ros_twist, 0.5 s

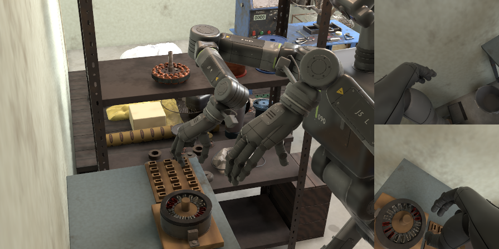R 425 -124 213, 1 0 -100, 97 -23 1, 37, tips 15 21 124, 24 73 125, 7 73 125, -10 40 66, -21 39 60. L 424 240 431, 0 0 -100, -100 0 0, 96, tips 15 12 123, 21 -106 124, 4 -106 125, -13 -107 122, -28 -104 102. Camera 806 901 964, -29 -81 -50, -94 34 0

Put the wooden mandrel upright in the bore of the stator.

right_twist: {linear: {x: -0.001, y: 0.000, z: 0.002}, angular: {x: 0.00, y: 0.00, z: 0.00}}
right_gripper: {position: 0.037}
right_thumb: {thumb_x: 0.000, thumb_y: 0.000, thumb_z: 0.000}
right_index: {index_x: 0.000, index_y: 0.000, index_z: 0.000}
right_middle: {middle_x: 0.000, middle_y: 0.000, middle_z: 0.000}
right_ring: {ring_x: 0.000, ring_y: 0.000, ring_z: 0.000}
right_little: {little_x: 0.000, little_y: 0.000, little_z: 0.000}
left_twist: {linear: {x: 0.000, y: 0.000, z: 0.000}, angular: {x: 0.00, y: 0.00, z: 0.00}}
left_gripper: {position: 0.096}
left_thumb: {thumb_x: 0.000, thumb_y: 0.000, thumb_z: 0.000}
left_index: {index_x: 0.000, index_y: 0.000, index_z: 0.000}
left_middle: {middle_x: 0.000, middle_y: 0.000, middle_z: 0.000}
left_ring: {ring_x: 0.000, ring_y: 0.000, ring_z: 0.000}
left_little: {little_x: 0.000, little_y: 0.000, little_z: 0.000}
